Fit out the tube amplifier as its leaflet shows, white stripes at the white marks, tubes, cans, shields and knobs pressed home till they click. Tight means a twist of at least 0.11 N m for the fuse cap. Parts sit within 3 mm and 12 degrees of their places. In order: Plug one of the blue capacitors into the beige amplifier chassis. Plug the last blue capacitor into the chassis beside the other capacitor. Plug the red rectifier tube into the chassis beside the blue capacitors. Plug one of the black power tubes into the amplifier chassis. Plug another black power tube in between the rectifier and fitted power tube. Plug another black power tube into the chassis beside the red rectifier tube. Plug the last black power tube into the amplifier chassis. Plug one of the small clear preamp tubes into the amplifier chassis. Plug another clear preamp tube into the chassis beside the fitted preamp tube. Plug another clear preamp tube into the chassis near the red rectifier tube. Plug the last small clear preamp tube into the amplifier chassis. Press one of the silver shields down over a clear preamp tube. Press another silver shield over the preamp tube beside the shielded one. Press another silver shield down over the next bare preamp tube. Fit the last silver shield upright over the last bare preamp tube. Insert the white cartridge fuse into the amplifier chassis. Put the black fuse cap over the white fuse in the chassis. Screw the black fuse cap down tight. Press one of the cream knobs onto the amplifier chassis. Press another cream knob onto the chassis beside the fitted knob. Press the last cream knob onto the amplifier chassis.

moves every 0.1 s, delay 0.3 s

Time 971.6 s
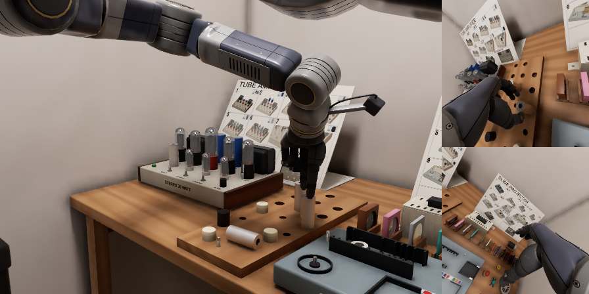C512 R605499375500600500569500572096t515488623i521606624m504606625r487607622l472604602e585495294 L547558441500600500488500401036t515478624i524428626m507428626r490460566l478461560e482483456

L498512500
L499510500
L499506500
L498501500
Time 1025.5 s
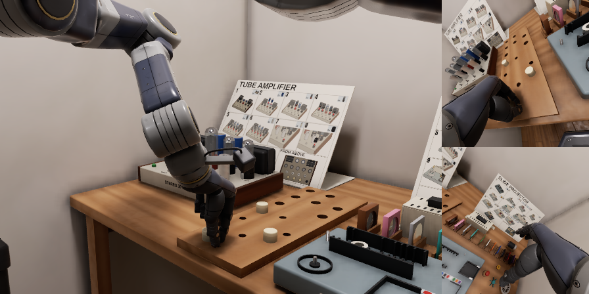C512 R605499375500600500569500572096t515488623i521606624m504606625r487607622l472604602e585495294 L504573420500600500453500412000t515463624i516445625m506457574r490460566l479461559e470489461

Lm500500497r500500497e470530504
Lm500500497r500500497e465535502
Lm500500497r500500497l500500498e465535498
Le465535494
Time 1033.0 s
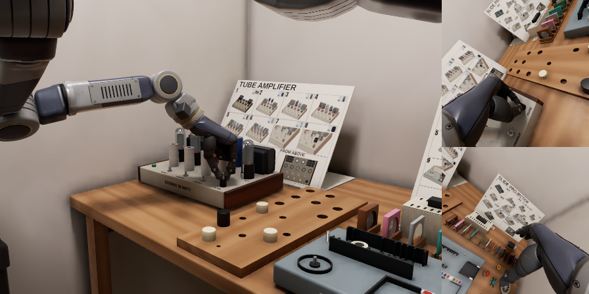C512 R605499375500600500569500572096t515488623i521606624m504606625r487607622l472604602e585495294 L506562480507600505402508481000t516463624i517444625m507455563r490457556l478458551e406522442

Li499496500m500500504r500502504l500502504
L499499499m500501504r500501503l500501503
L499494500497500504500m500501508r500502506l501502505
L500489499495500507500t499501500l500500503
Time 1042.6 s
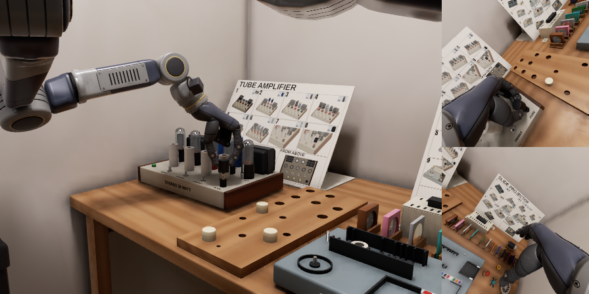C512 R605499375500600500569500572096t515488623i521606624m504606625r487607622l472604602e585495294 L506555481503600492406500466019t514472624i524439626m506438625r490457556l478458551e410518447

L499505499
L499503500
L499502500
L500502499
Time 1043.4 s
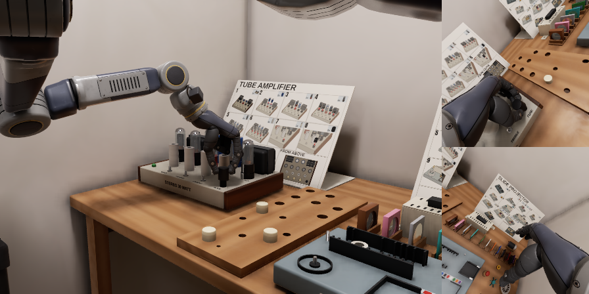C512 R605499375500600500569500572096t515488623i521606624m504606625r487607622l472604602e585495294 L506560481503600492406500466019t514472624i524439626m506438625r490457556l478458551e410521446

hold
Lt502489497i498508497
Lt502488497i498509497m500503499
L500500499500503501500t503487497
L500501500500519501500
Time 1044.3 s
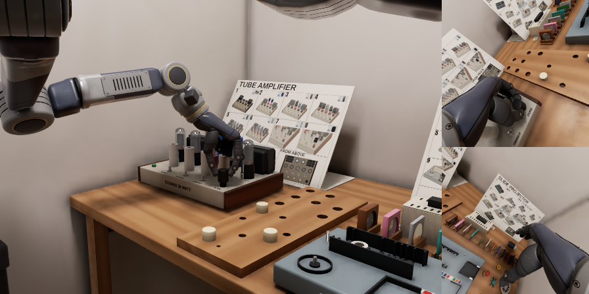C512 R605499375500600500569500572096t515488623i521606624m504606625r487607622l472604602e585495294 L506561481499600492400499494018t516472624i524439625m506439624r490457556l478458551e413518449

L500500499499553500500
L499500499500553500500
L499500499500553500500e555476513
L499500499500537500500
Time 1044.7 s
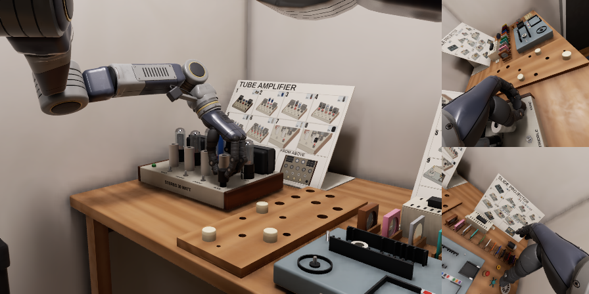C512 R605499375500600500569500572096t515488623i521606624m504606625r487607622l472604602e585495294 L507561481494600494425499567018t516472624i524439626m507439624r490457556l478458551e431509460

L499500499500516500500t499488497i498511497m500502500
hold
L499500500
hold
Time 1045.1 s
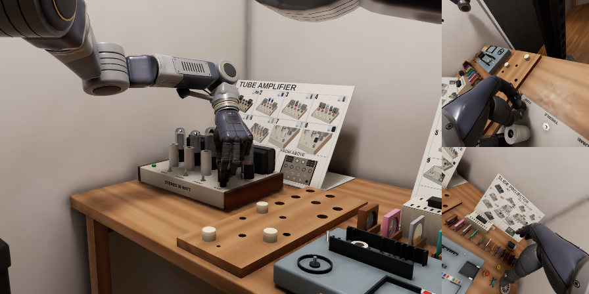C512 R605499375500600500569500573096t515488623i521606624m504606625r487607622l472604602e585495294 L507561480492600498470500595018t516472624i524438626m507439625r490457556l478458551e446503463

Lt500489497i499509497
L499500500501499497500t500495499i499504499m500501500
L497500500502497492500t500501500i500499500m500499500
L497500500502483493500t500502500i499498500m500498500
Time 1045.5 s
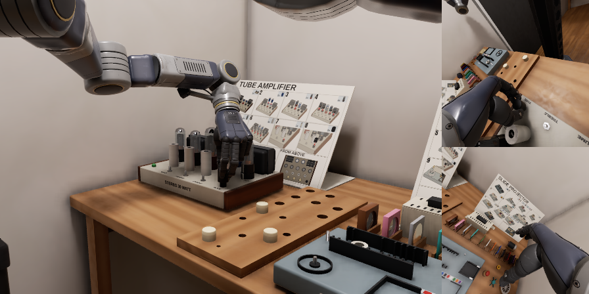C512 R605499375500600500569500572096t515488623i521606624m504606625r487607622l472604602e585495294 L507561480492600498471500596018t515472624i524439626m507439625r490457556l478458551e447503463

L498500500501464497500t500503500i500497500m500497500e459517490
L498500500501452499500t500504500i500497500m500496500
L499499499500448500500t500503500i500497500e453521479
L499499499500447499500t500501500
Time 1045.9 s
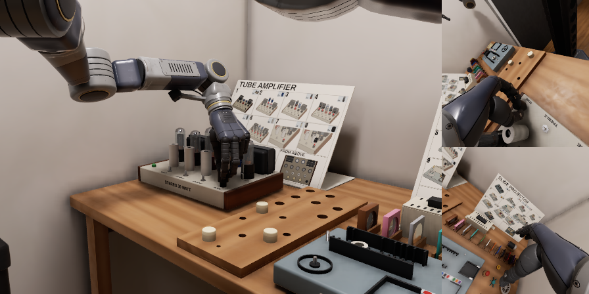C512 R605499375500600500569500572096t515488623i521606624m504606625r487607622l472604602e585495294 L506561481500600500445500584023t515474624i524436626m507436626r490457556l478458551e434508461

L499499499500447499500t500499500i500497500m500498500r500501502l500501501
L500499498500449500500i500498499r500502504l501502503e473513479
L500500498500453500500i500499499r500501503l501502506
L500499499500463499500t500494500i500507500m500506500r500502508l501502507
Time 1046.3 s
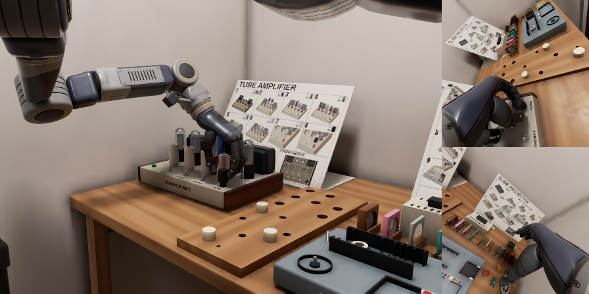C512 R605499375500600500569500572096t515488623i521606624m504606625r487607622l472604602e585495294 L506561481500600500402500518028t515476624i524433626m507433626r490457556l478458551e415517450

Li500505500m500506500r500501507
L499500500500506500500i500506500m500506500l500500503
L499500500500528500500t500501500i500507500m500506500
L499500500500541500500t500498499i500501499m500501499
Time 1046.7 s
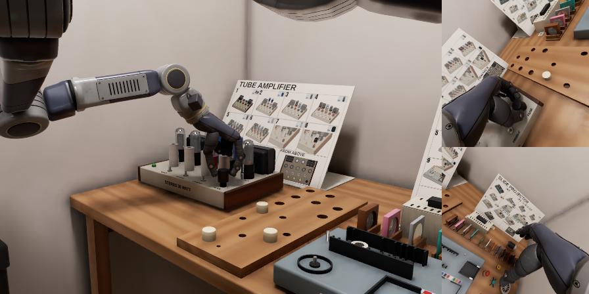C512 R605499375500600500569500572096t515488623i521606624m504606625r487607622l472604602e585495294 L506561481500600500406500467022t515473625i524436626m507436626r490460564l479461558e410521445

L500500499500547500500t500493498i499504498m499503498r500500499
L499500499500551500500t501487497i499505498m499503498r500500497l501500497
L499499499500552500500t501486496i499507498m499505498e540479526
L499499499500552500500i499508498m500505498r500500497
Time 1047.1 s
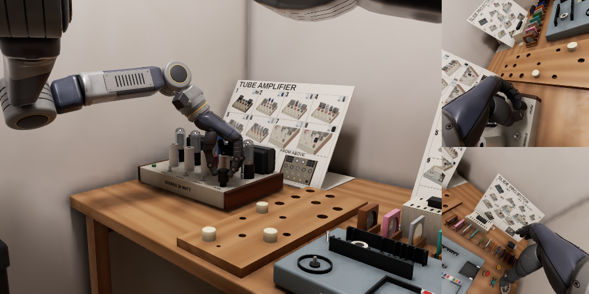C512 R605499375500600500569500572096t515488623i521606624m504606625r487607622l472604602e585495294 L506561481500600500402500521019t515472624i524437625m507439625r490460566l479461559e415516451

L499499499500553500500i498509497m500506498r500500497l501500497
L499499499500548500500t500492498i499506498m500504498r500500498l500500498e550478515
L499499499500527500500t500498500i500502500m500501500r500500501l500500501
L499499500500502500500t500501500i500499500m500499500
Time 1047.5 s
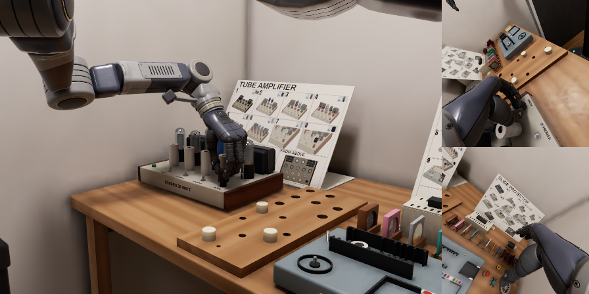C512 R605499375500600500569500572096t515488623i521606624m504606625r487607622l472604602e585495293 L506561481500600500448500585017t515470624i524437626m506439625r490460562l479461556e434507461

L498499500501476500500t500502500i500497500m500497500
L498500500501457500500t500503500i500496500m500496500e459517489
L498500499500449500500
L499499499500448500500
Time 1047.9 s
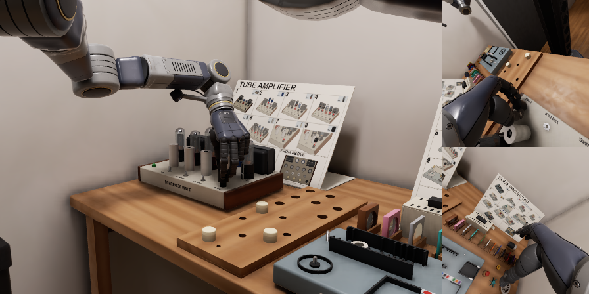C512 R605499375500600500569500573096t515488623i521606624m504606625r487607622l472604602e585495293 L506561481500600500454500589021t515472624i524435626m506438625r490460563l479461557e436506462

L500499499500448499500t500499500e460517478
L500499499500449499500t500499500i500499500m500498500r500500501
L500499498500452499500r500500502l500500501e481523475
L500499499500454500500t500498500i499504499m500502500r500500503l500500503
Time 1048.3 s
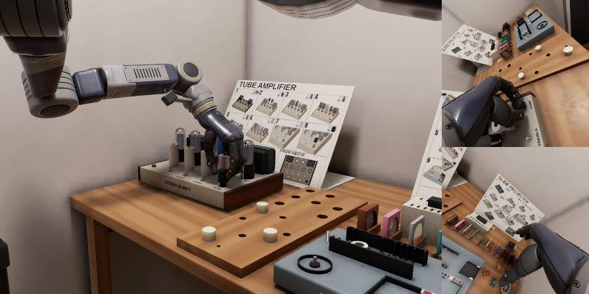C512 R605499375500600500569500572096t515488623i521606624m504606625r487607622l472604602e585495293 L506561481499600500405499530026t515474624i524432626m506434625r490460563l479461557e416514453

L500499500500468499500t500495500i499507499m500505500l500500502
L500499499500489499500
L500500499500513500500t499500500i500505500m500505500
L499500499500534501500t500501500i500499500m500505500
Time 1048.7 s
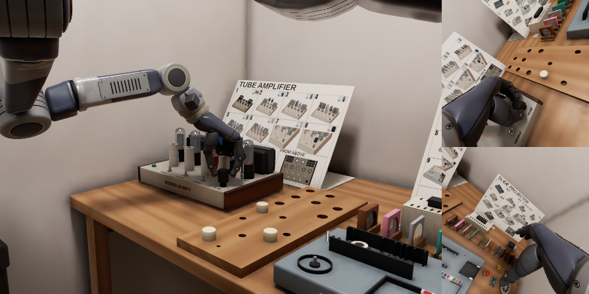C512 R605499375500600500569500572096t515488623i521606624m504606625r487607622l472604602e585495294 L506561481500600500405500468022t515473625i524435625m506435625r490460566l479461559e410522444

L499500500500545501500t500495499i500501500m500501500
L499500500500550500500t501489497i499503498m500502498r500500498l500500499
L499500499500553499500t501485496i499507498m500505497r500500497l501500497
L499500498500553499500
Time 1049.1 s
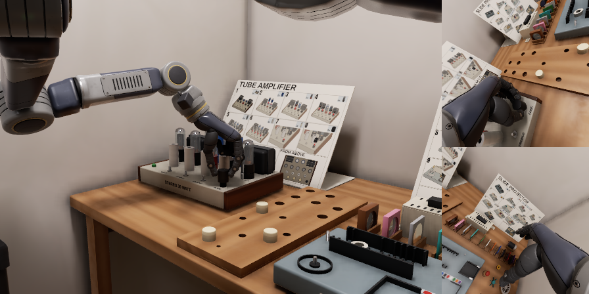C512 R605499375500600500569500572096t515488623i521606624m504606625r487607622l472604602e585495294 L506561481499600500400499509020t515473625i524436626m506439626r490460566l479461559e413518450

L499499498500553500500i499508498r500500497e548476524
L499499499500553500500r500500497l501500497
L499499499500541500500i499507498
L499498499500519500500r500500497
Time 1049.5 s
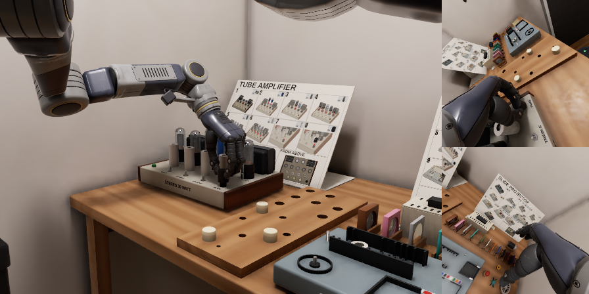C512 R605499375500600500569500572096t515488623i521606624m504606625r487607622l472604602e585495294 L506561481500600500438500578018t515470624i524437625m506439625r490460563l479461557e431509460

Lr500500497l500500498
hold
hold
L499499499t500494499i499504499m500503499
